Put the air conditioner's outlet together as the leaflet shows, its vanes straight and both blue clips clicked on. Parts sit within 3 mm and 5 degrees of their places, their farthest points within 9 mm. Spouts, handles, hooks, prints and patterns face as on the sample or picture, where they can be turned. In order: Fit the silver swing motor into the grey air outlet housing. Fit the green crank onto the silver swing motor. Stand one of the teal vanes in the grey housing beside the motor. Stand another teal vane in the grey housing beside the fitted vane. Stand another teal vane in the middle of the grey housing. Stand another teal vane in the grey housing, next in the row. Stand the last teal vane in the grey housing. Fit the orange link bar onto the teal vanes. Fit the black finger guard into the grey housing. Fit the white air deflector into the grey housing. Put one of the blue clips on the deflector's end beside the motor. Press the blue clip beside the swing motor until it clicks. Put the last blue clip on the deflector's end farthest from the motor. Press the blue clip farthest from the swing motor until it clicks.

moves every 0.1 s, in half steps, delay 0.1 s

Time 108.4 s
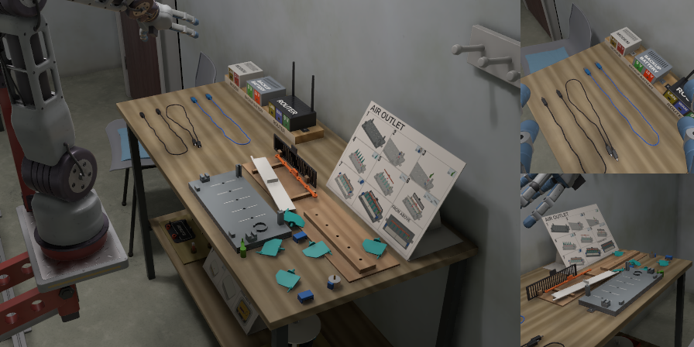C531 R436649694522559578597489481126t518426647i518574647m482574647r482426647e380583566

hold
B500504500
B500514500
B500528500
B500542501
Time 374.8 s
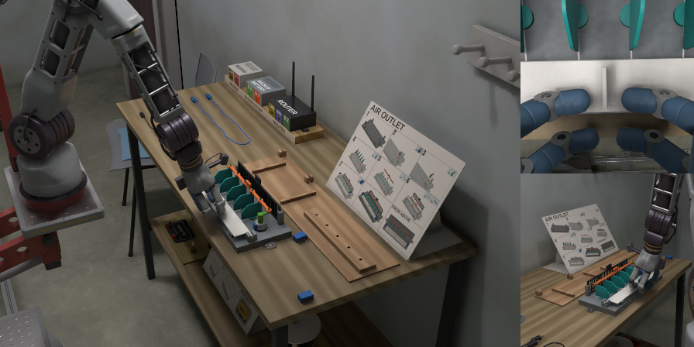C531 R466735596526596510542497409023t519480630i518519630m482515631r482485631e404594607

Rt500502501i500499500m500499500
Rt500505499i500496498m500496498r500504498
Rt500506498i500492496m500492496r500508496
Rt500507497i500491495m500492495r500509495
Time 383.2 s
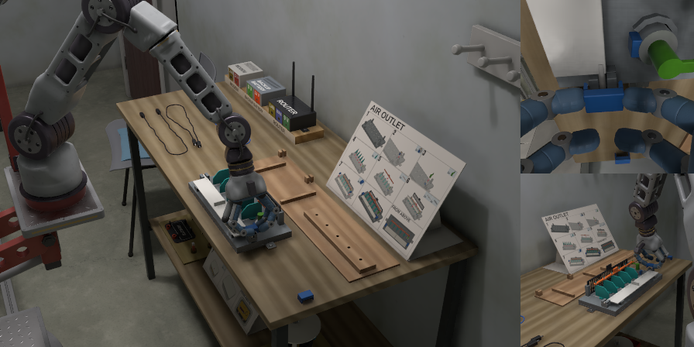C531 R494730563518593469591495540026t519477631i518519631m482513629r482486629e419603604

R501512503r500501499
R500508500t499504499m500501500r500499500
R500504500t499503498i500495498
R500502500t500503499i500496499m500502501r500498501
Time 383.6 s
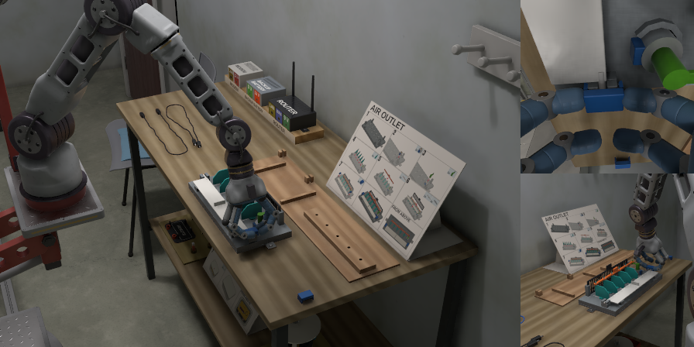C531 R494732564519593469591495540025t518477632i518519631m482512629r482487629e420604603

Rt500502499r500498501
Rm500502501
hold
Rm500501500
Ri500497499
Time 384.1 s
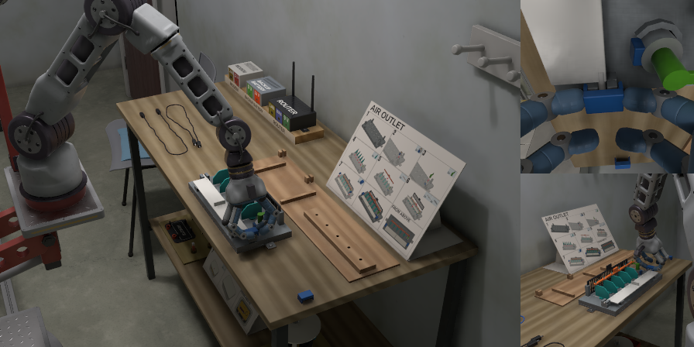C531 R494732564519593470591495540026t518477631i518519631m482514630r482485630e420604603

Rt500501500i500499500
Rt500499500i500501500
Rr500499500
Rt500499500i500501500m500501500r500498500
Rt500499500i500501500m500502500
Rt500496500i500503500m500504500r500496500
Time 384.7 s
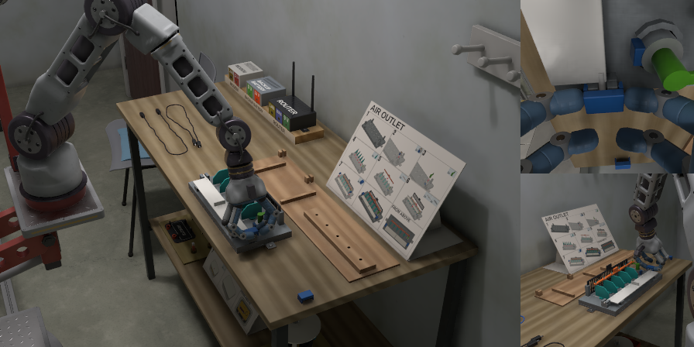C531 R494732564518593469591495540029t518476631i518521631m482515630r482484630e421604603

Rt500494499i500506499m500509500r500491500
Rt500493500i500508499m500512500r500489500
Rt500497500r500491501
Rt500501500i500504500r500494501
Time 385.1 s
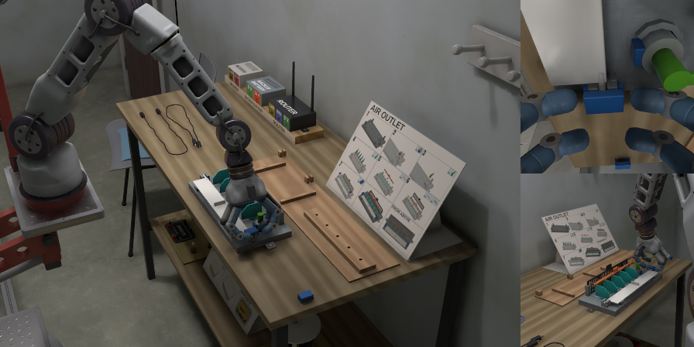C531 R494732564519593469591495540041t518469631i518527630m482524630r482475630e421605603

Rm500503500
hold
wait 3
R500494500
R500486500
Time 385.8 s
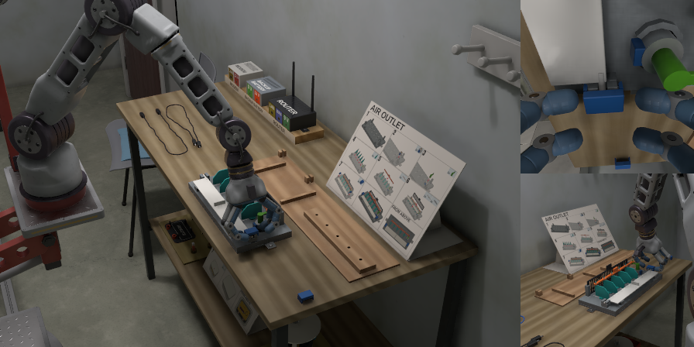C531 R494732564519593469591495540042t518471631i518529630m482528630r482471631e421604603

R500468500
R500458500
R500456500
R500466500
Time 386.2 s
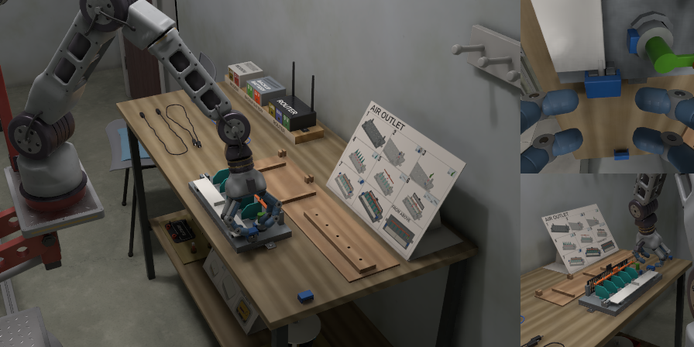C531 R494726564519593469591495540042t518471631i518529630m482529630r482471631e417602604

R500482500
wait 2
Rm500501501
Rt500495505i500505506m500506506r500495505
Rt500481514i500519514m500519514r500481514
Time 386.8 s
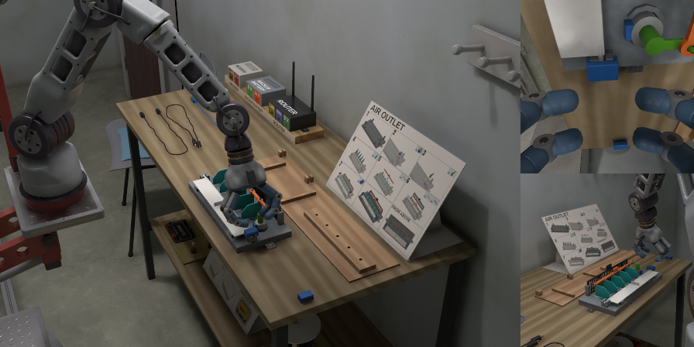C531 R494722564519593469591495540042t518471631i518529630m482529630r482471631e415600605

Rt500470516i500535516m500535516r500465516
Rt500462510i500538510m500538510r500462510
Rt500475503
Rt500485499i500513499m500513499r500487499
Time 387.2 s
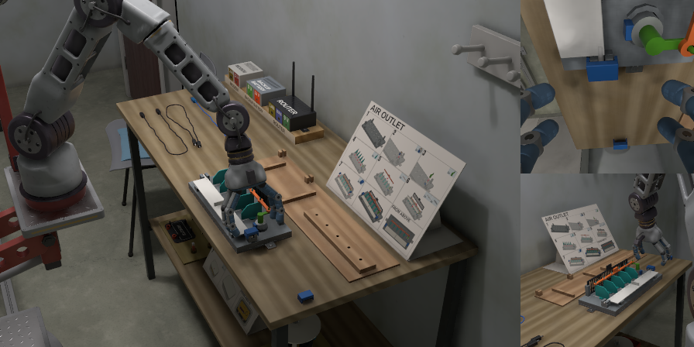C531 R494722564519593469591495540103t518442648i518561647m482561647r482439647e415600605

Rt500494499
Ri500501500m500501500
Rt500504500i500498500m500497500r500503500
R500498500t500506500i500494500m500494500r500506500
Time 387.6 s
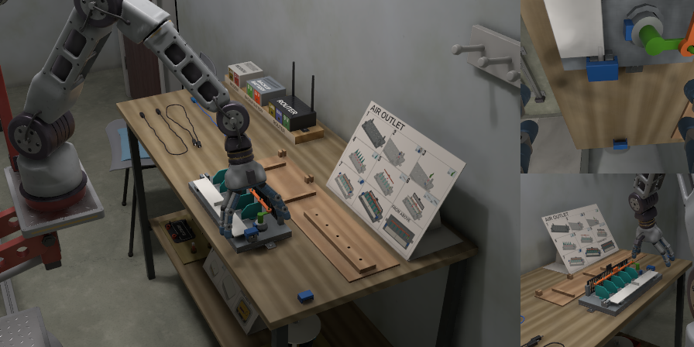C531 R494722564519593469591495540126t518426647i518574646m482574646r482426646e415600605

R500496500
R499492502502500501500t500504500i500495500m500495500r500505500
R499490502i500495500m500495500r500505500
R499490502504500502500t500503500i500495500m500495500r500506500
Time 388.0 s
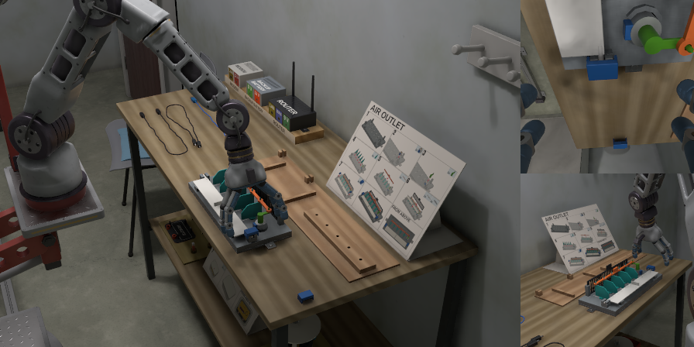C531 R494721564518594470591495540118t518433647i518567647m482567647r482433646e415600605

R498492504505500504500t500502500i500495500m500495500r500505500
R498492504505500504500t500503500i500495500m500495500r500505500
R498492504506500502500t500503500i500495500m500495500r500505500
R498494504506500502500t500503500i500495500m500495500r500505500
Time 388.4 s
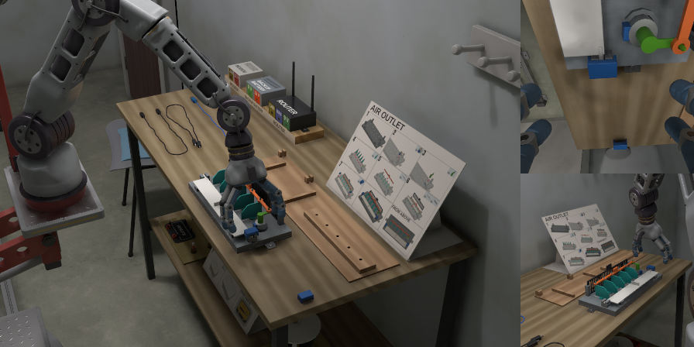C531 R493719565516595473592496540108t518437647i518561647m482561647r482440646e414600605

R498494504506500502500t500503500i500495500m500495500r500505500
R498496504505498504500t500504500i500495500m500495500r500506500
R498496504505498504500t500504500i500495500m500495500r500506500
R498498506507500505500t500504500i500495500m500495500r500506500
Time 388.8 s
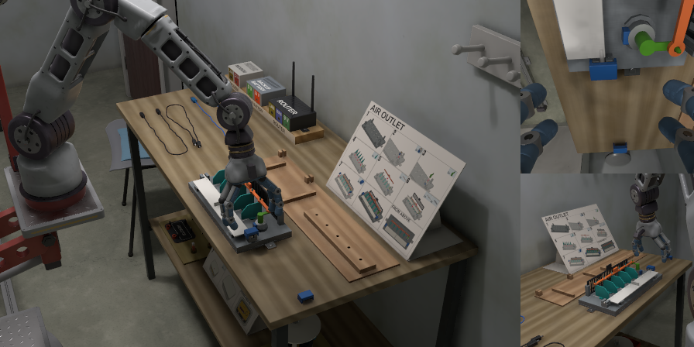C531 R493718565514596476591496541098t518441647i518555647m482555646r482446646e413599605

R498496506507500503500t500504500i500495500m500495500r500506500
R496498505507500503500t500504500i500495500m500495500r500506500
R498498506507500503500t500504500i500495500m500495500r500506500
R498500506508500506500t500504500i500495500m500495500r500505500
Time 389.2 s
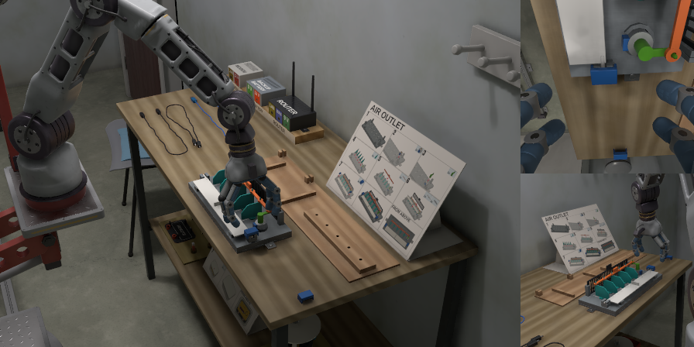C531 R492717567512597481591497540087t518446647i518549646m482549646r482453646e414600604

R498500506508500506500t500505500i500495500m500495500r500505500
R496502505507500505500t500505500i500495500m500495500r500505500
R497502507507500503500t500505500i500495500m500495500r500505500
R497502507507498503500t500504500i500495500m500495500r500505500
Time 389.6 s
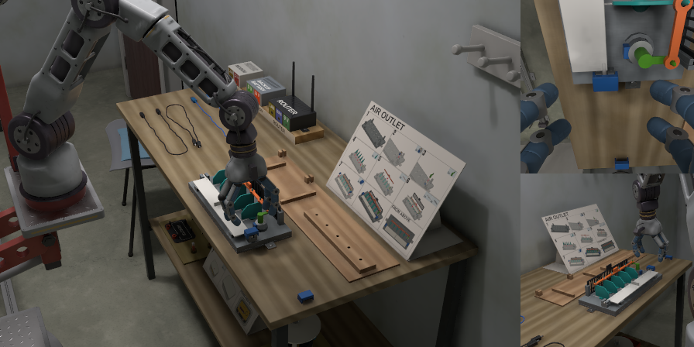C531 R491718568508599486591498540076t518451647i518544646m482544646r482458646e414600603

R498502506509498504500t500504500i500495500m500495500r500505500
R498504506507500505500t500504500i500495500m500495500r500505500
R498506506507500505500t500504500i500495500m500495500r500505500
R497508507507500505500t500505500i500495500m500495500r500505500
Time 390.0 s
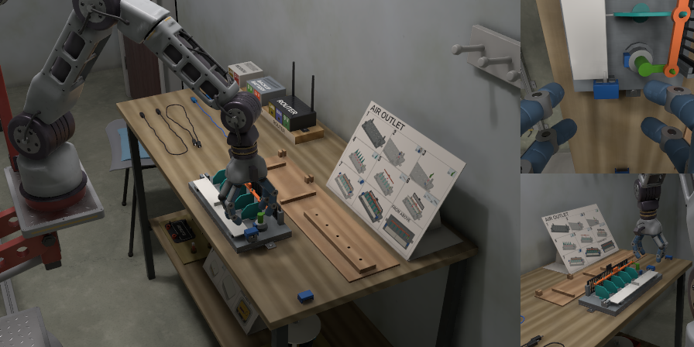C531 R491718569505599491591499541066t518456647i518538646m482538646r482464646e415601602

R498508506509500504500t500505500i500495500m500495500r500505500
R498510506509500504500t500505500i500495500m500495500r500505500
R498512504507500503500t500505500i500495500m500495500r500505500
R498516506507500505500t500505500i500495500m500495500r500505500
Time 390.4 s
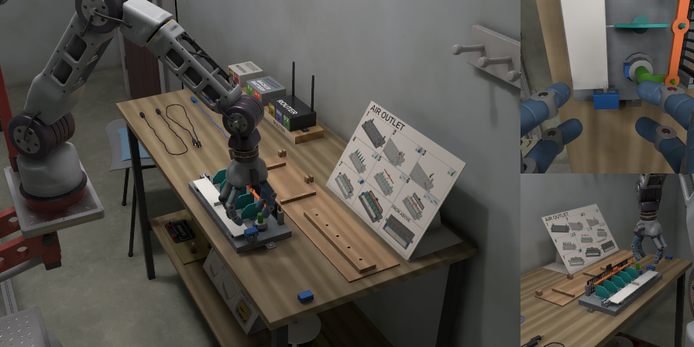C531 R490720571503600497591499541055t518462647i518533647m482533646r482469646e417602601

R497516503505500504500t500505500i500495500m500495500r500505500
R497516503t500505500i500495500m500495500r500505500
R499514502502500501500t500506500i500495500m500495500r500505500
R501510503t500506500i500495500m500495500r500505500
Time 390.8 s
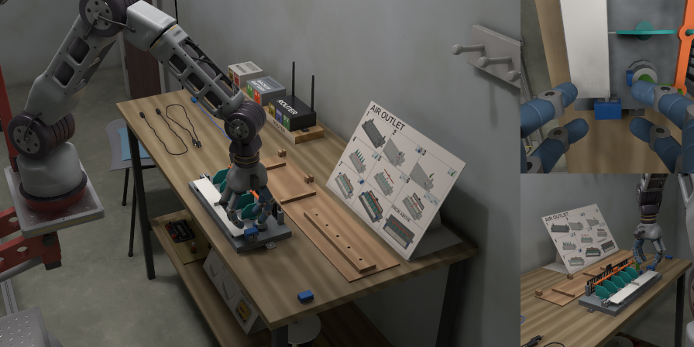C531 R490723572500600499591500541043t518468647i518527647m482527647r482475646e419604600

R500506500t500506500i500495500m500495500r500505500
Rt500506500i500495500m500495500r500505500
Rt500506500i500495500m500495500r500505500
Rt500506500i500495500m500495500r500505500
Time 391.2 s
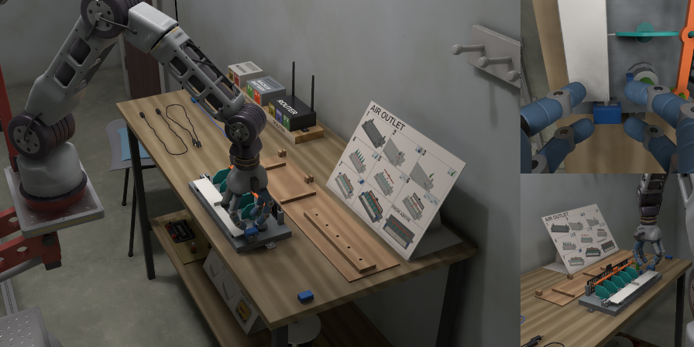C531 R490724572500600500591500541030t518476647i518522647m482522646r482481646e420605600

Rt500506500i500495500m500495500r500505500
Rt500506500i500495500m500495500r500505500
Rt500506500i500495500m500495500r500505500
Rt500506500i500495500m500495500r500505500
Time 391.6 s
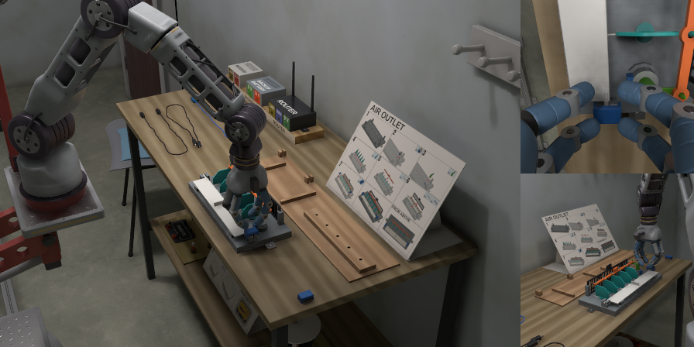C531 R490724572500600500591500541017t518483647i518516647m482516647r482486646e420605600

Rt500506500i500495500m500495500r500505500
Rt500506500i500495500m500495500r500505500
Rt500506500i500495500m500495500r500505500
Rt500506500i500495500m500495500r500505500
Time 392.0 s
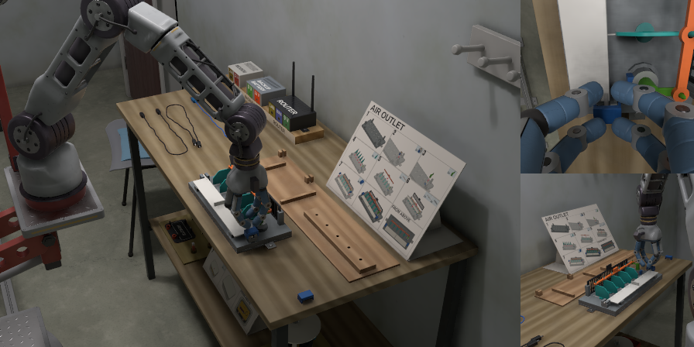C531 R490724572500600500591500541004t518490647i518511647m482511647r482492647e419605600

Rt500505500i500495500m500495500
Rt500502499i500498499m500498499r500502499
Rt500510495i500486494m500486494r500514494
Rt500511494i500484492m500485492r500516492
Rt500505498i500494498m500494498r500506498
hold
Rt500504499m500495498r500505498
hold
Rt500504498
Ri500495498
R500502500t500503498m500495498r500505498
R500506500
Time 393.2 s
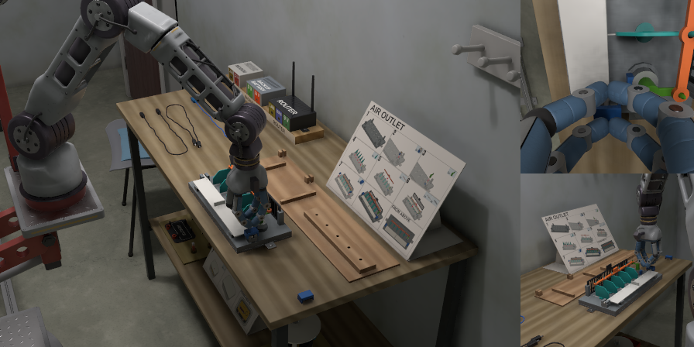C531 R490724572500600500591500541000t518495647i518507647m482507647r482495647e420605600

R500512500
R500514500r500504497
R500516500
R500514500m500496497
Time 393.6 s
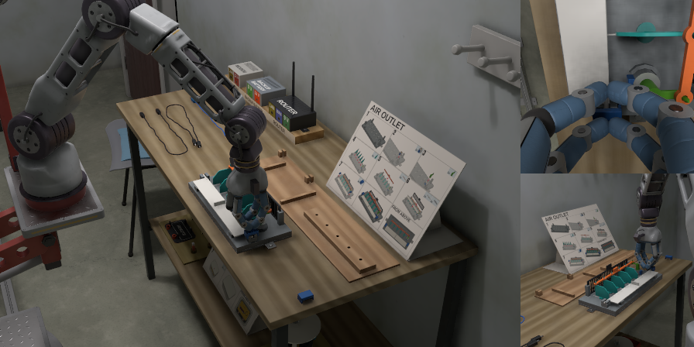C531 R490726572500600500591500541000t518494647i518507647m482507647r482495647e420605599

R497516501t500503498i500496498m500496498
R497520501
R499524502m500496499
R500528500i500496498r500504499
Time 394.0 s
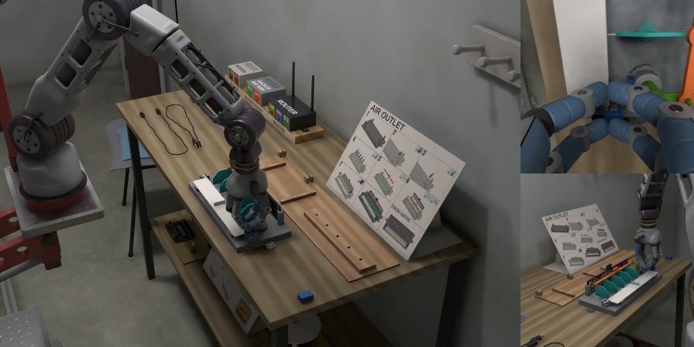C531 R490727572501600499591499541000t518494646i518507647m482507645r482494645e421606599

R498530499
R498530499m500497500
hold
R497530501
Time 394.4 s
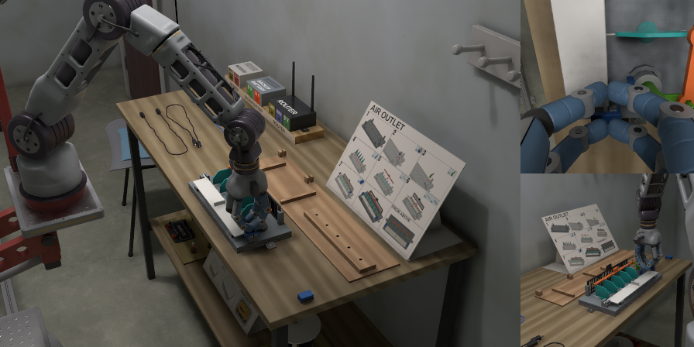C531 R490728572502600498591499541000t518494646i518507646m482507644r482494644e421606599

hold
R498530499
Rt500502498i500497498
hold
R498526499t500502499
R498522499
R498512499i500497499
R498500499503498503500
R499486497502494505500r500504500
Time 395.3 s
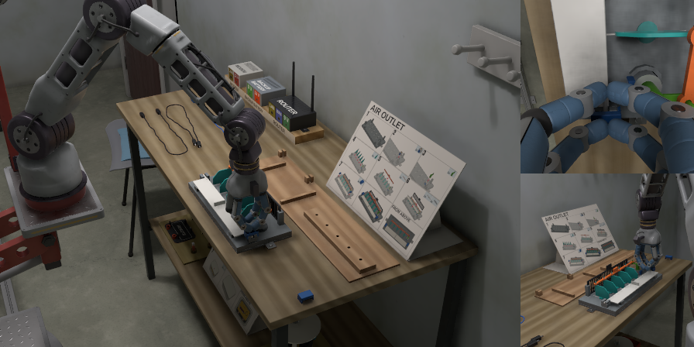C531 R490728572501600499591499541000t518494646i518507646m482507644r482494644e421606599

R503472493500486509500i500497499m500498500r500503500
R512468481495466515500t500494500i500505500m500505500r500495500
R521474472492446523500t500482501i500517501m500517501r500482501
R524484465490436528500t500475501i500524501m500524501r500474501
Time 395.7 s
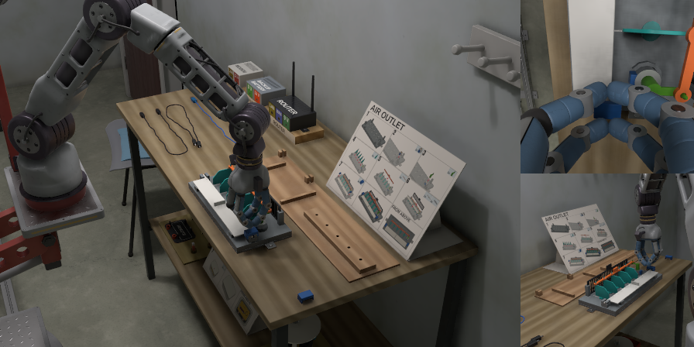C531 R490723570495600498586505551000t518493646i518508646m482508646r482494646e421606599

R526488461488434528500t500480500i500521501
R526492459488434528500i500512500m500512500r500487500
R526492459488434528500t500497500m500504500
R527496457488436528500i500501500r500499500
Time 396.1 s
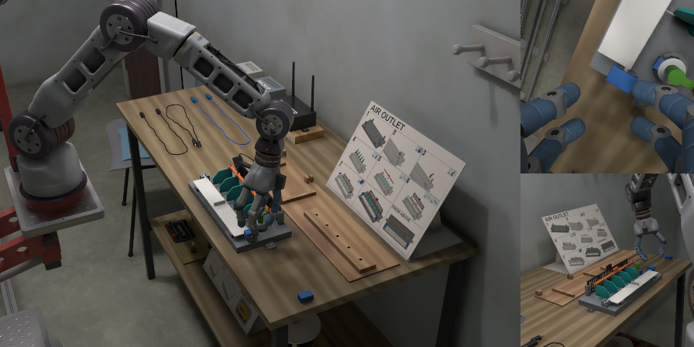C531 R495720562481597484552524582045t518469646i518530647m482530647r482470647e430613599

R527498457488436528500t500501500
R528500455488436528500m500499500
R527502457488434528500i500499500r500501500
R527504457488434528500t500501500
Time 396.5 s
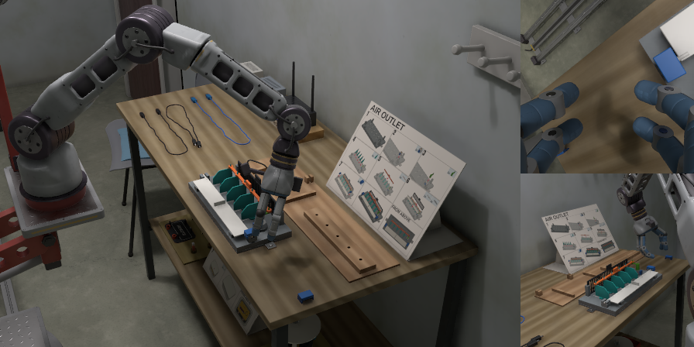C531 R500719553474590466505537593046t518469646i518531647m482531647r482469647e436620600

R525504456488434528500
R526504455488436528500
R526504455488436528500
R526506455488434528500
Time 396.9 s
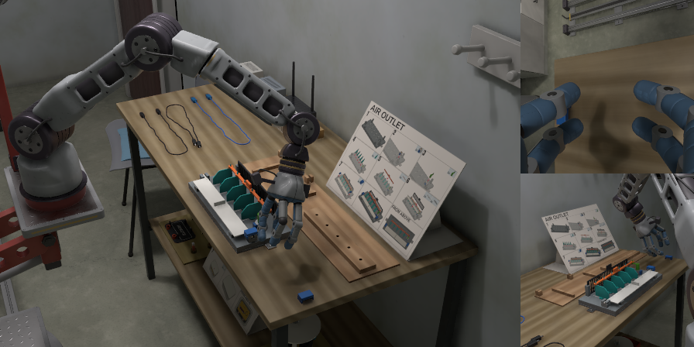C531 R506720544477582447457540581045t518470646i518531647m482531647r482469647e440624600

R524508456488434528500
R522510455489434526500
R524510456489434526500
R521510457488436528500
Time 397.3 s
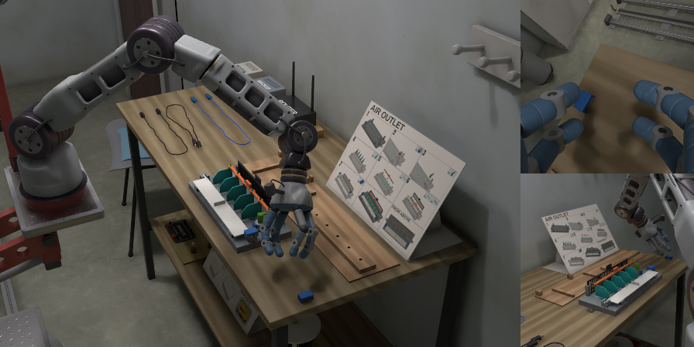C531 R512721534490573433419534549044t518470646i518531647m482531647r482469647e441625599

R523514458488436528500
R521516457488434528500
R520518459491436526500
R517520466492440525500
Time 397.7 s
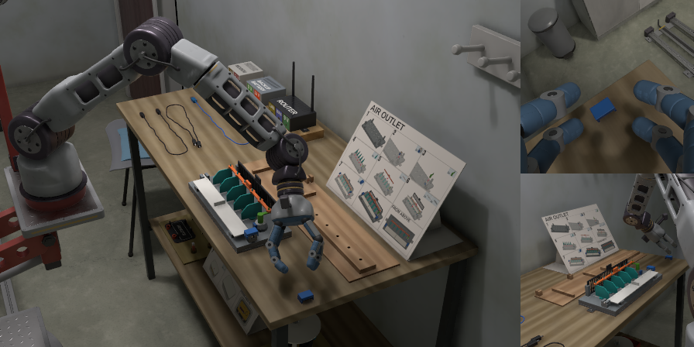C531 R517723525509567426402518505044t518470646i518530647m482531647r482469647e440625596

R514520469490446522500
R509516480493460517500
R505512489496474509500
R503506497498488504500
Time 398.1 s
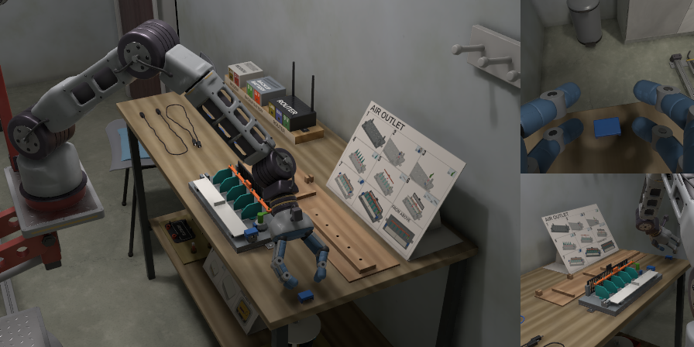C531 R520727519525565428405502468044t518470646i518530647m482531647r482469647e438625591

hold
hold
R498502499
R500508500500498500500
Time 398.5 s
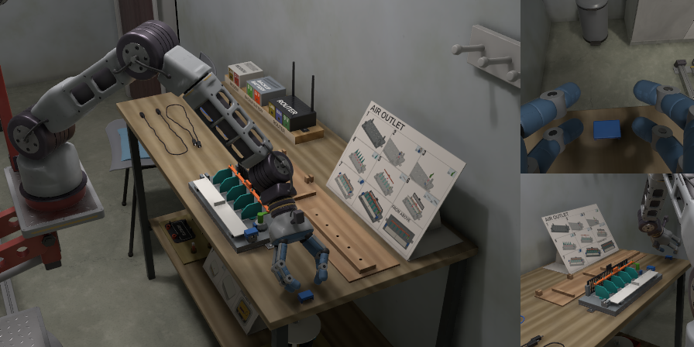C531 R521728518528565429407500463044t518470646i518530647m482531647r482469647e437625591

R501518498500496500500
R503528499500494500500
R500534500
R500528500
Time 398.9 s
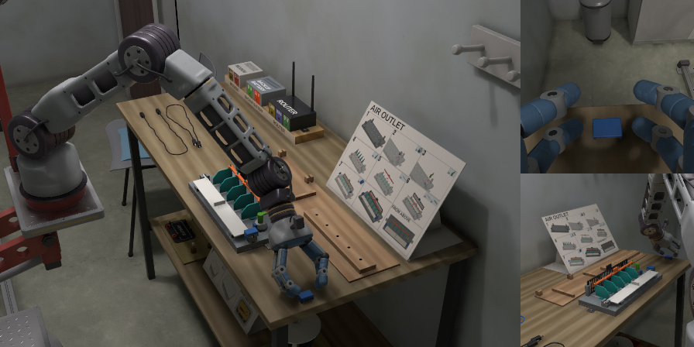C531 R521732518530565430408500460044t518470646i518530647m482531647r482469647e438626590

R500518500
hold
R500502500
hold
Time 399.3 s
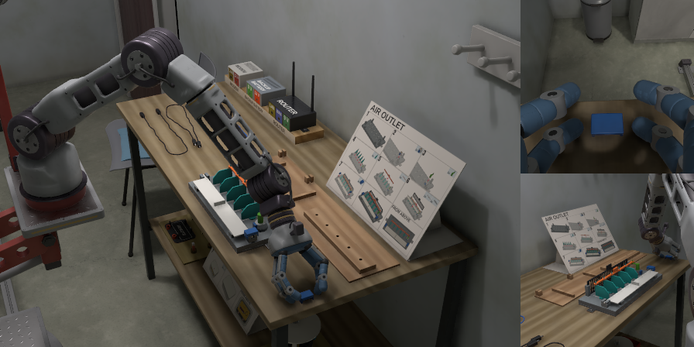C531 R521735518530565430408500460044t518470646i518530647m482531647r482469647e440629589

Rt500503500i500496500m500496500r500504500
Rt500507500i500492500m500492500r500508500
Rt500510500i500489500m500489500r500511500
Rt500505500i500496499m500498499r500504499
Rt500508498i500488496m500488496r500512496
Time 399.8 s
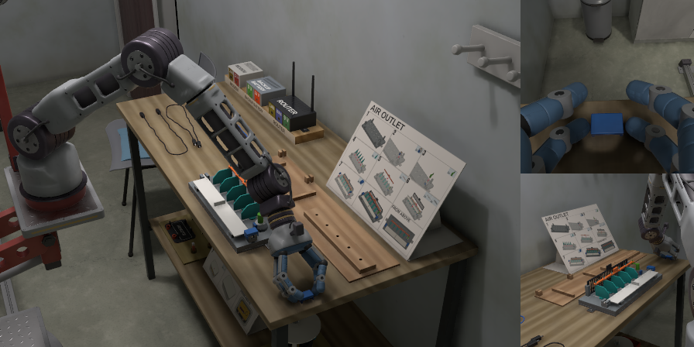C531 R521735518530565430408500460029t518478646i518523647m482523647r482477647e440629589

Rt500516494i500476490m500475490r500525490
Rt500525489i500464482m500462482r500536482
Rt500521489i500470483m500462480r500537480
Rt500511494i500485491m500465482r500535482
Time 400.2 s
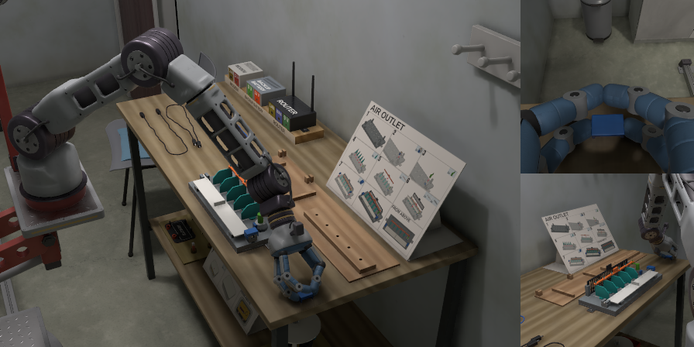C531 R521735518530565430408500460000t518492642i518502639m482520645r482480645e440629589

Rt500504497i500494497m500473488r500527488
Rt500497501i500503502m500482494r500518494
Rt500490503i500513505m500492498r500508498
R500498500t500488504i500516507m500497500r500503500
R500496500t500494502i500510504m500492498r500508498
R500488500t500506498i500493497m500481493r500519493
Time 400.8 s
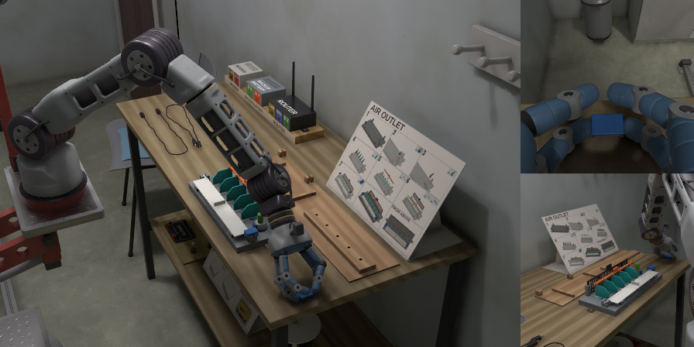C531 R521735518530565430408500460012t518484644i518511643m482521646r482479646e440629589

R500480500t500518492i500476487m500468485r500532485
R500476500t500522489i500471482m500462479r500538479
R500478500t500514493i500481489m500464481r500536481
R500484500t500505498i500494498m500472487r500528487
